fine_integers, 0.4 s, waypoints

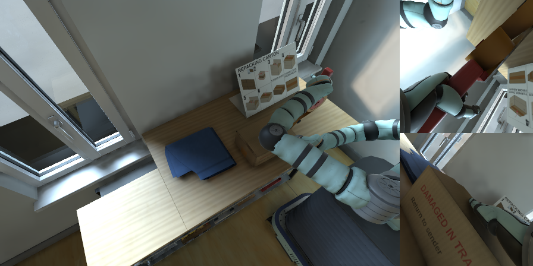R 442 162 74, 31 12 -94, 89 32 33, 25, tips 47 87 62, 22 120 82, 3 129 85. L 532 -74 329, 87 -42 -27, 49 80 36, 0, tips 15 -17 106, 16 -28 69, 4 -26 66. Base. Camera 119 683 983, 52 -20 -83, -46 -89 -7
44189,16186,7421,16782,23946,4123,2506,4671,8690,6228,2204,12006,8191,330,12906,8528,53234,-7422,32854,7387,16895,-479,0,1494,-1737,10551,1626,-2780,6908,396,-2550,6605,0,0,0

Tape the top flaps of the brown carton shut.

44030,16149,6408,16991,24224,3541,1006,4676,8691,6219,2209,10915,9265,331,10911,10206,53355,1773,36553,3977,15984,-4122,0,1812,-2136,10552,1605,-2681,6507,361,-2646,6010,-2,7,1
